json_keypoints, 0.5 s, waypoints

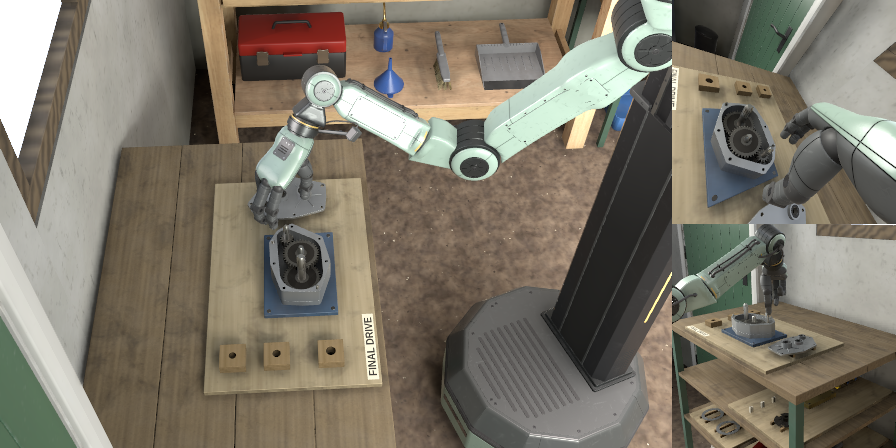R 686 -198 139, 2 2 -100, 90 43 2, 84, tips 19 6 149, 30 108 150, 8 110 150, -14 49 80. Camera 1005 838 1371, -24 -59 -77, -93 38 0
{"arm": {"points": [683.9, -200.1, 259.0, 638.9, -220.3, 137.9, 732.8, -176.2, 140.1], "thumb": [19.3, 6.1, 148.6], "index": [30.4, 108.1, 150.0], "middle": [7.9, 109.8, 149.9], "ring": [-13.6, 48.7, 79.6]}}

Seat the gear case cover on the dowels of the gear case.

{"arm": {"points": [653.3, -250.5, 249.0, 625.5, -266.3, 128.8, 682.2, -233.4, 129.2], "thumb": [19.2, 25.2, 148.7], "index": [30.4, 87.5, 150.0], "middle": [7.9, 88.1, 150.0], "ring": [-13.6, 48.8, 78.5]}}
